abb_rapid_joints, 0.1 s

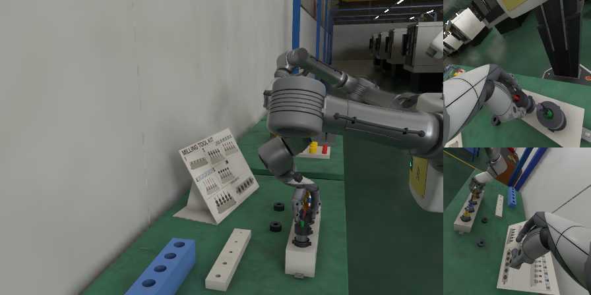R joints 56 82 -24 101 117 -85 -29, 586 -387 356, 0 0 -100, 40 92 0, 8, tips 17 34 123, 18 68 124, 7 47 80, -11 43 71. L joints 98 53 -100 127 128 -41 -62, 426 58 129, 0 1 -100, 63 78 1, 38, tips 14 -23 134, 25 -77 136, 7 -77 136, -11 -44 71. Torso joints 760. Base. Camera 341 1155 627, 29 -92 -25, -96 -29 -2
T_ROB_R: MoveAbsJ [55.9,81.7,-24.3,100.5,116.8,-84.7,-28.9], vmax, fine, tool0;
T_ROB_R: g_MoveTo 7.8;
T_ROB_R: Set_thumb [16.8,33.5,122.6];
T_ROB_R: Set_index [18.1,68.3,124.0];
T_ROB_R: Set_middle [7.2,46.8,80.0];
T_ROB_R: Set_ring [-10.5,43.2,71.0];
T_ROB_L: MoveAbsJ [98.1,53.4,-100.2,126.5,127.7,-40.7,-61.8], vmax, fine, tool0;
T_ROB_L: g_MoveTo 37.7;
T_ROB_L: Set_thumb [14.1,-23.4,134.1];
T_ROB_L: Set_index [25.5,-77.2,135.6];
T_ROB_L: Set_middle [7.1,-77.4,135.7];
T_ROB_L: Set_ring [-10.6,-43.5,71.3];
Set_torso [760.0];
Set_base [0.0,0.0,0.0];

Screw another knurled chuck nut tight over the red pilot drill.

T_ROB_R: MoveAbsJ [55.9,81.5,-24.4,100.3,116.7,-84.8,-29.1], vmax, fine, tool0;
T_ROB_R: g_MoveTo 7.9;
T_ROB_R: Set_thumb [17.3,33.4,122.6];
T_ROB_R: Set_index [17.6,68.5,123.9];
T_ROB_R: Set_middle [7.1,46.9,79.9];
T_ROB_R: Set_ring [-10.5,43.3,70.8];
T_ROB_L: MoveAbsJ [94.4,48.4,-93.6,119.5,132.4,-58.1,-80.7], vmax, fine, tool0;
T_ROB_L: g_MoveTo 20.3;
T_ROB_L: Set_thumb [16.1,-44.4,129.1];
T_ROB_L: Set_index [24.5,-68.3,133.6];
T_ROB_L: Set_middle [6.1,-68.4,132.7];
T_ROB_L: Set_ring [-10.6,-43.5,68.3];
